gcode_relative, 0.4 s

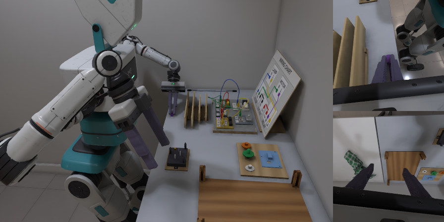R 344 -395 277, 43 -6 -90, 13 99 0, 89. L 255 296 17, 3 -65 -76, -100 -6 1, 12. Base. Camera 489 -945 699, -18 86 -47, 98 18 -5

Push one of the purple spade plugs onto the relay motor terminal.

T2 G91 G1 X0.3 Y-5.8 Z28.2 A2.8 B0.1 C-2.7 S0.0
